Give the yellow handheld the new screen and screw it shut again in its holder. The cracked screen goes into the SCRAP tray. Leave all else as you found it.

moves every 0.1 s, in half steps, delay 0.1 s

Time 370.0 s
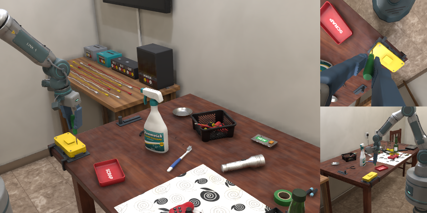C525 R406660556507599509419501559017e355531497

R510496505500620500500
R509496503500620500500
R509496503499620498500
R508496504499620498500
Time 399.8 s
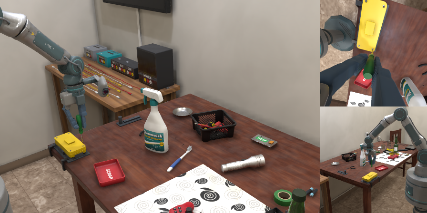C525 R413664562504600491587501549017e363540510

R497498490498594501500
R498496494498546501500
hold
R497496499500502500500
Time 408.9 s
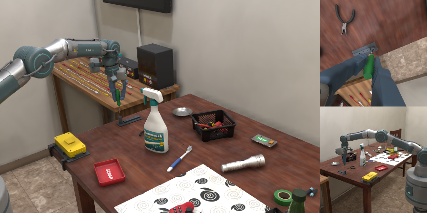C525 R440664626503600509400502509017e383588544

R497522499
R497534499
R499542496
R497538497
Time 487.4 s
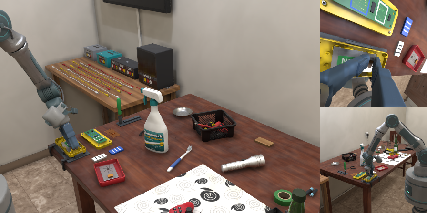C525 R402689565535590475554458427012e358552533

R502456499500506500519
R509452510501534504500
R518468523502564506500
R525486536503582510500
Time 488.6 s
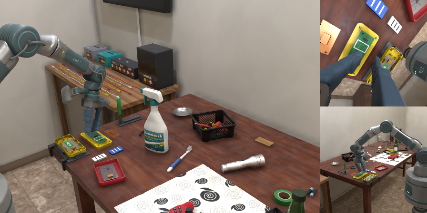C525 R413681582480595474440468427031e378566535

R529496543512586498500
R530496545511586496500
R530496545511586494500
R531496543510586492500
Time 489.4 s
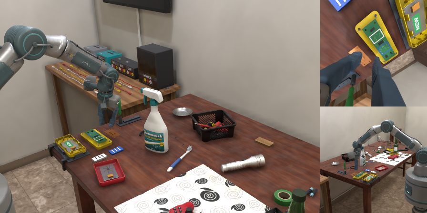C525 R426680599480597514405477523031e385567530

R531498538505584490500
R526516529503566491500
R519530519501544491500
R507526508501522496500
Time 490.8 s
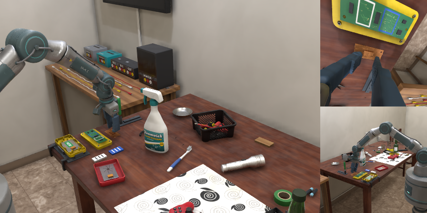C525 R434691608500597523438482577031e385570534

R497514499
R497510499
R497506499
hold
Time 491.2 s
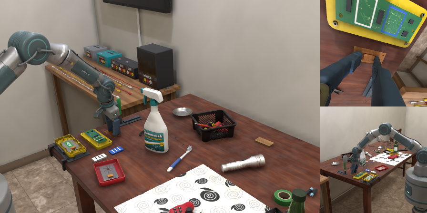C525 R434694608501597524438482577031e386573535

R497504499500500500500
hold
hold
R497504499501500502491
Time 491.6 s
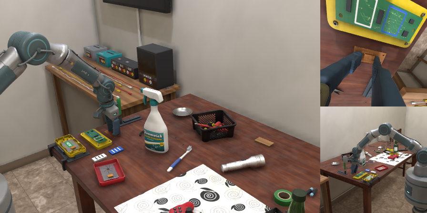C525 R434694608501597523438483577031e385573535

hold
hold
hold
R496502499502500499500
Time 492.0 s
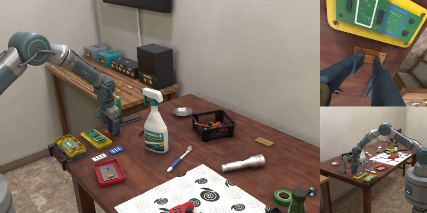C525 R434694608501597523438483577025e386573535

R496502499502500499496
hold
hold
R497492499
R496476499
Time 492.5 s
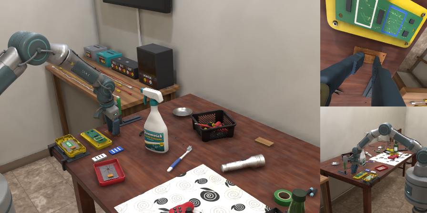C525 R434694608501597523438482577025e386573535

R492448494
R480430485
R449440466
R417464447500502500500
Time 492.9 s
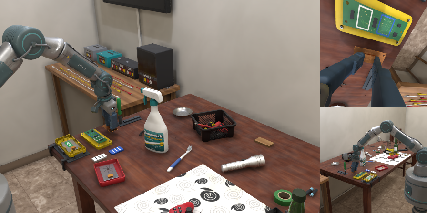C525 R431685606501597524438482577025e383567532

R399480436
R398484432
R398486432
R398486432498502501500
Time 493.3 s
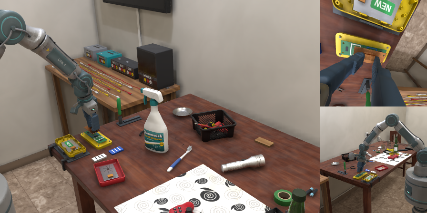C525 R412681594502597524439482577025e372552525

R398488434
R406494438
R435514456
R465532476
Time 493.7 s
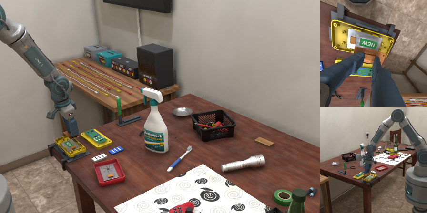C525 R393680581502597524440482578025e362542518

R487530492
hold
hold
R499496498
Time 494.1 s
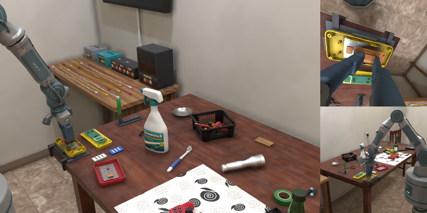C525 R390685580502597523440482578025e361543519

hold
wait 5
R497506499
R499512498501500497500
R499516498
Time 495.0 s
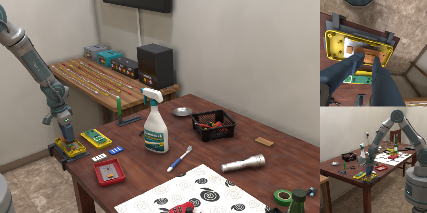C525 R390685580502597523440482578025e362543519

R497512499
R497508499
R497504499
R499504498
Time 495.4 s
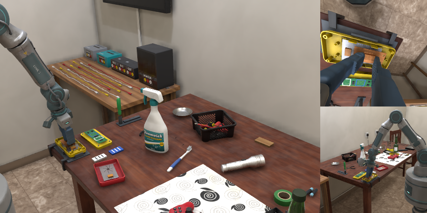C525 R390688580503597524440482578025e362545521

R499504498
hold
hold
hold
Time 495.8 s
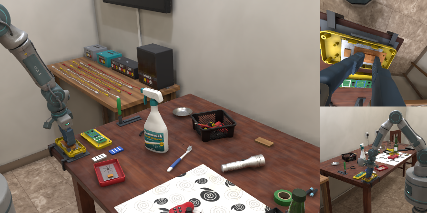C525 R390689580502597524440482578025e363545522

hold
hold
R497498499500500500510
R497496499500500500506
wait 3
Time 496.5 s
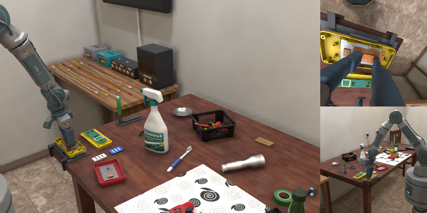C525 R390689580502597524440482578031e363545522

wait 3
R497480499
R503462501500500500539
R527450510
R556452522499498503500
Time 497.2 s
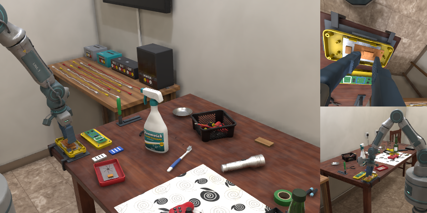C525 R391684580502597524440483578043e362544520

R580462531
R591472533497496503500
R593480535497496503500
R588486532497496503500
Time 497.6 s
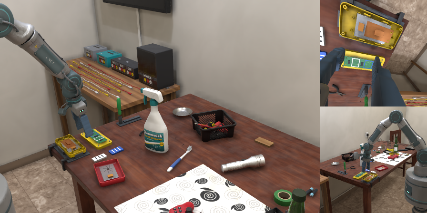C525 R407677587500598522439483577070e367545519

R564504523
R535522512
R512522504500500500500
hold
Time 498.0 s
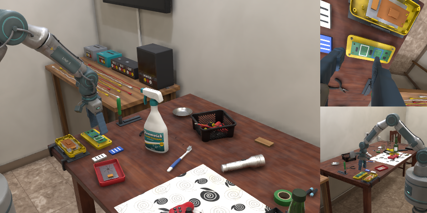C525 R419679591498598520438483576070e375552523

hold
hold
hold
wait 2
R497520497
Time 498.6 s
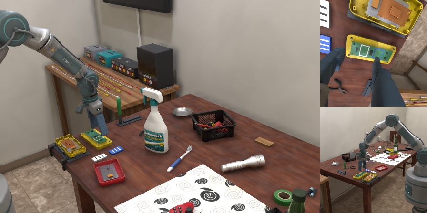C525 R419680591498598520438483576070e376553523

R497542497
R497546497
R499528498
R499514498
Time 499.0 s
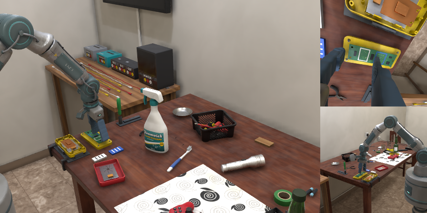C525 R419688591497598520438483576070e378556526

R499512498
R497506499
hold
R497498499
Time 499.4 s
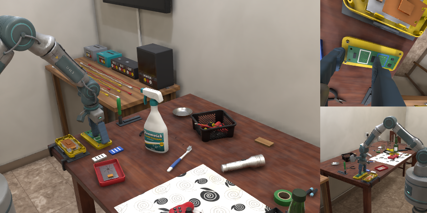C525 R419690591498598520438483576070e379558527

hold
hold
R497498499500500500491
hold
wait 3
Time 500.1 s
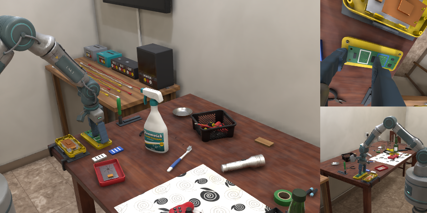C525 R419690591497598520438483576065e379558527

R499498498502500499495
hold
hold
hold
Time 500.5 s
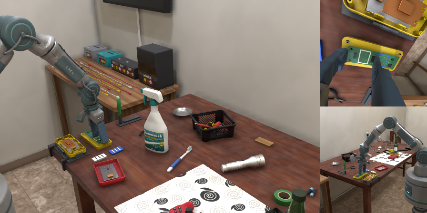C525 R419690591498598521438482576065e379558527

R497486499
R497472497
R489446491
R473432482
R443446460499502498500
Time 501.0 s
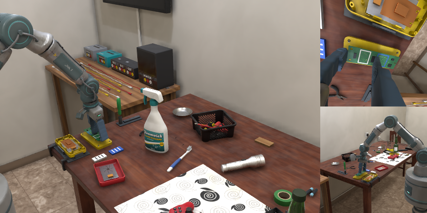C525 R418685590498598521438482576065e377555524

R414476438498504501500
R400496427498504501500
R405504430
R431522449500502500500
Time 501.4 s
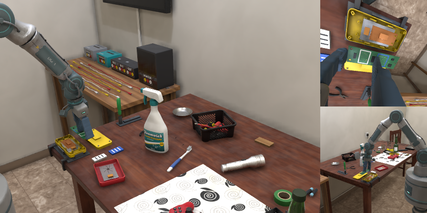C525 R406679582499598521439483578065e367544516

R461536471
R486530490
hold
hold
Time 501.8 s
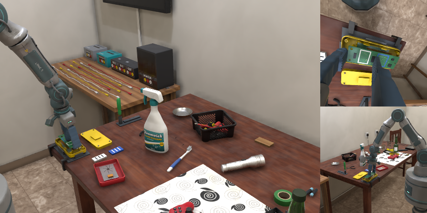C525 R394684573499598521440483578065e364542516

hold
hold
R499498498
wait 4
R497502499
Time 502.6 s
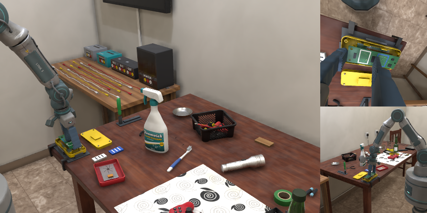C525 R394685573499598521440483578065e364542516

R497506499498500501500
R497508499
R500506500
R499506498
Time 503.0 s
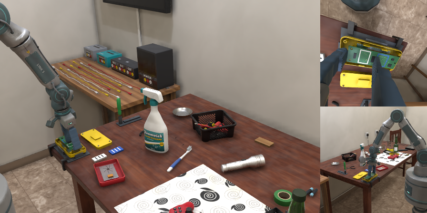C525 R394686573498598520440483578065e365543517

R499506498
R497506499
R497504499
hold
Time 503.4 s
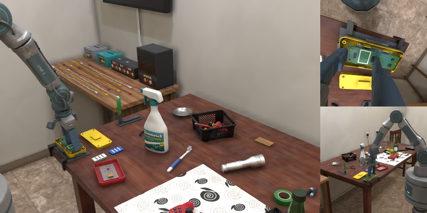C525 R394688573498598520440483578065e366544518

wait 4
R499498498500500500510
R499496498500500500505
hold
hold
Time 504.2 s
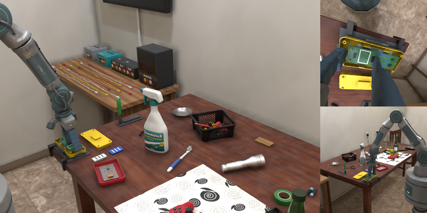C525 R394688573498598520440483578072e366544518

hold
hold
hold
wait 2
R497476499
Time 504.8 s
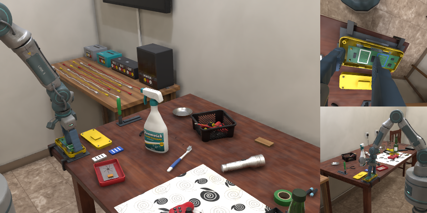C525 R394688573498598520440483578070e366544518

R504456499500500500468
R537454496499498498500
R576468494499498496500
R604484491498498494500
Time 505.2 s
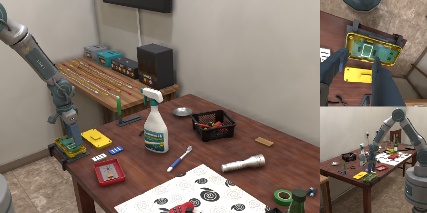C525 R399681573499598520440484578051e365542515

R613492490498500494500
R614496488498500494500
R614498488496500495500
R614498488498498492500
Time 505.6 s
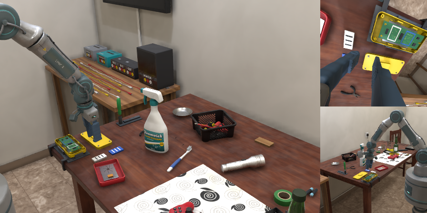C525 R422679571502598518439487578038e374545513

R606502490498498492500
R577516491498500494500
R545530496
R516524497
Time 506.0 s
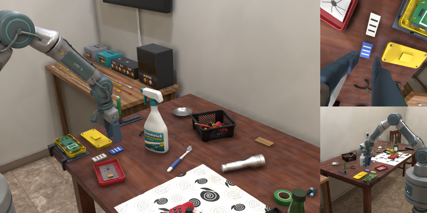C525 R441682569504599516438490578038e384552513

R504508499
hold
hold
hold
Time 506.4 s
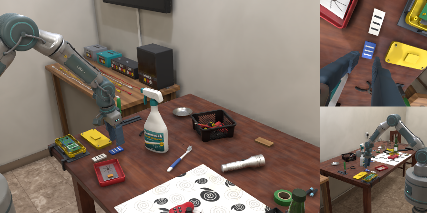C525 R443684569505599516438490578038e387555515

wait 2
R497522497499500498500
R497544497
R497546497
R497528499
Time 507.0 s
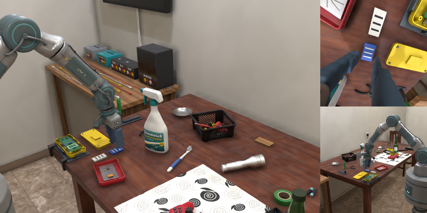C525 R442689569506599516438491578038e388557516

R497514499
R497510499
R499506498
hold
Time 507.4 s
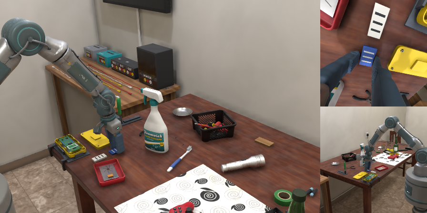C525 R442694569506599516438491578038e390559518

hold
hold
R497496499500500500485
hold
hold
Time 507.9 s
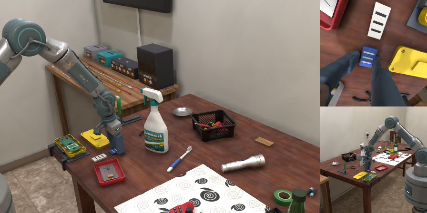C525 R442695569506599516438491578035e390560518

hold
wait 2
R499484498
R497470499
R488446502
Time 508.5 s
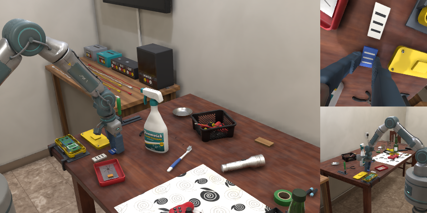C525 R442694569506599516438491578032e390559517

R472432505
R435442513
R399466520
R378484525500502500500
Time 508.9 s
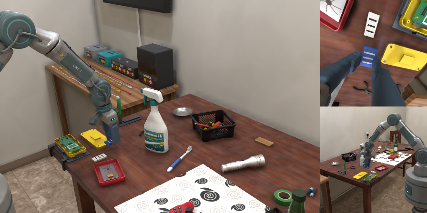C525 R437683570506599516438491578032e383552515

R378486525
R378486525
R378486525
R380488525
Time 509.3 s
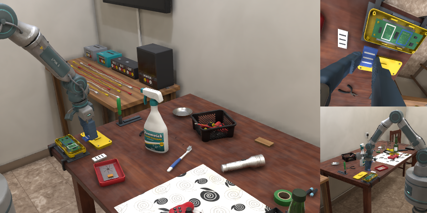C525 R412680576507598516439492579032e369545517

R387494522501502502500
R419514516
R454534507
R484530503
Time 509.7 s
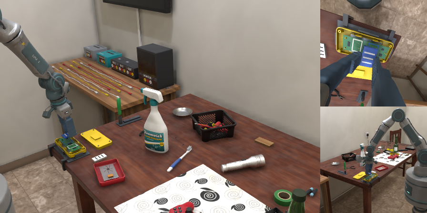C525 R391680580507598516440492579032e358542519

hold
hold
hold
hold
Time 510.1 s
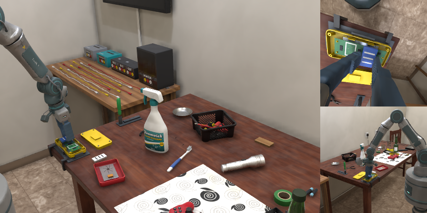C525 R389684581506599516439491579032e359543521

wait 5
R497502497501498502500
R499506496
R499508496
R499506498
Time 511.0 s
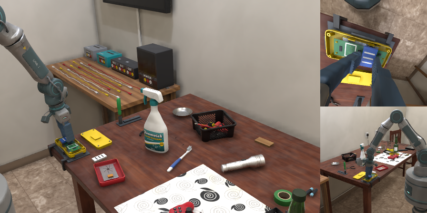C525 R389685581505599516439490579032e359544522

R497506499
R497508499
R497510499
R499512498
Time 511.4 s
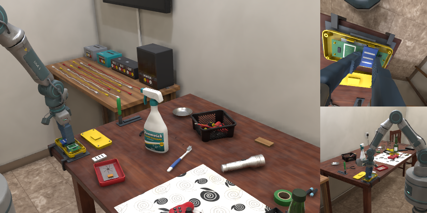C525 R389687581505599516439490579032e360545523

R499514498
hold
hold
R497504499
R497498499500500500510
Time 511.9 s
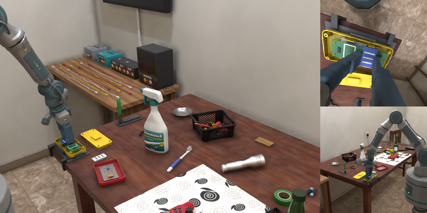C525 R389687581505599516439490579032e360545523

R497498499500500500505
hold
R499496496
hold
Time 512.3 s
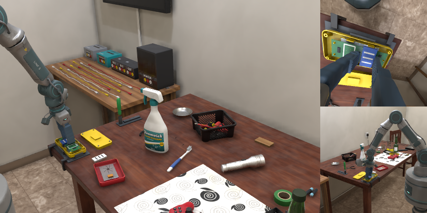C525 R389687581505599516439490578037e360545523

hold
R499478498
R503458497500500500494
R529452480503500501500
R560466459
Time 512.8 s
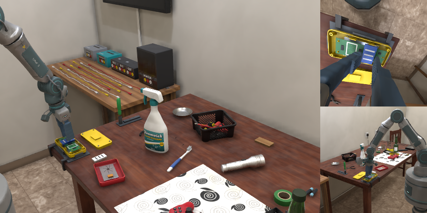C525 R389682580505599516439490578031e359543521

R583482445505498503500
R590492441505498503500
R593496438505498503500
R593498438503500503500
